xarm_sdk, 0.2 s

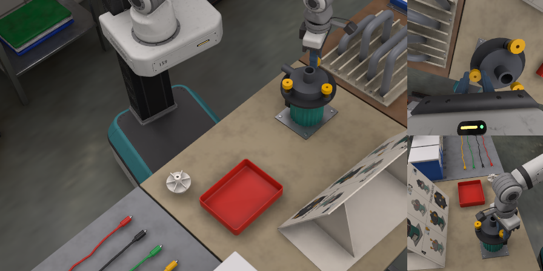R 610 225 169, 0 0 -100, 57 -82 0, 27. Camera 1514 -575 1368, -56 27 -78, 53 84 -9
arm.set_servo_cartesian([610.0, 225.5, 168.7, -179.9, -0.2, 34.6])
arm.set_gripper_position(205)

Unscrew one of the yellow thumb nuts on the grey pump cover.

arm.set_servo_cartesian([609.5, 224.2, 169.3, -180.2, 0.2, 65.6])
arm.set_gripper_position(123)
